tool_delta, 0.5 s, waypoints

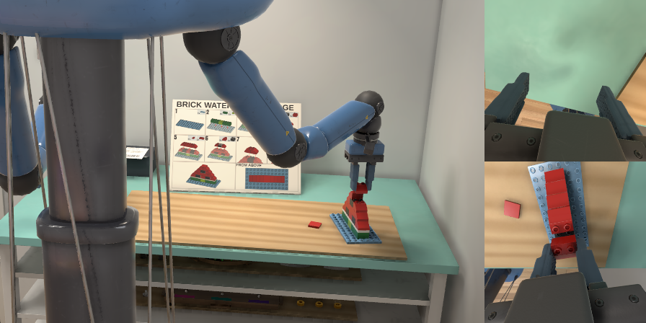R 346 619 1725, 0 100 1, 99 0 12, 30. L -482 654 1750, 0 100 0, 100 0 4, 94. Base. Camera 767, 1 31 95, 100 -4 0

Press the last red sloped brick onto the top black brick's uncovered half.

R501500516500500500470 L500500500 B500500500
